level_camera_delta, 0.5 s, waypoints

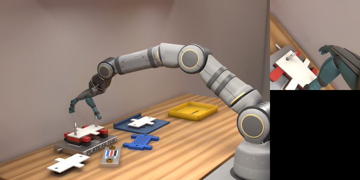R -181 422 1450, 1 100 5, -83 -2 55, 81, tips 13 -27 93, 18 105 94, 3 106 95. Base. Camera 1337, 0 22 98, 100 0 0

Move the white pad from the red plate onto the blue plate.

R500560500500500500500t500500500m500501500 B500500500
